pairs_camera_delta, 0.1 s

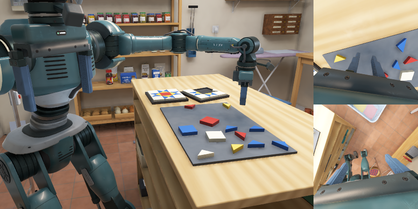R -172 -18 434, 2 94 33, -54 29 -79, 110. L 335 -16 938, 1 94 33, -31 32 -90, 34. Base. Camera 376, -2 -94 -33

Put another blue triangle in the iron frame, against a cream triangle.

R: position x=+0 y=+0 z=+0 | L: position x=+5 y=+24 z=-57 rotation rx=-0.1 ry=-7.4 rz=-3.1 | base forward=+0 left=+0 turn_left=+0.0
